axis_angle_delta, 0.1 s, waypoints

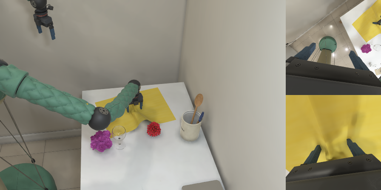R 769 -522 13, 0 0 -100, 83 -55 0, 84. L 541 -43 538, 0 0 -100, 0 -100 0, 110. Camera -341 -1418 1446, 59 44 -67, 60 -80 1

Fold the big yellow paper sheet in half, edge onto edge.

right position: 0.1 -0.2 0.2; rotation: 0.33 -0.87 -0.35 0.3
left position: 0.1 -0.1 0.0
